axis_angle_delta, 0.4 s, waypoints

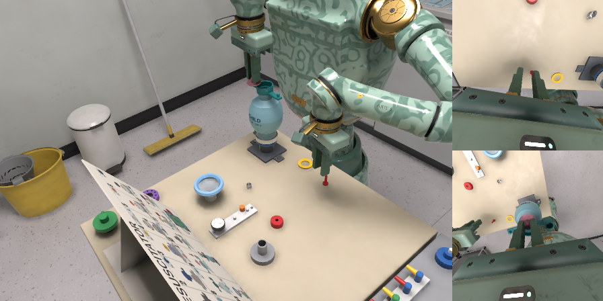R 361 40 260, 1 1 -100, -9 -100 -1, 13. L 357 275 102, 0 -1 -100, -17 -98 1, 20. Base. Camera 881 707 712, -41 -66 -63, -80 59 -10

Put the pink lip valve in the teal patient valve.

right position: -4.2 1.0 -0.3; rotation: -0.57 0.56 -0.60 0.8; gripper: 1.0
left position: 0.0 0.0 0.0
base: 0.0 0.0 0.0
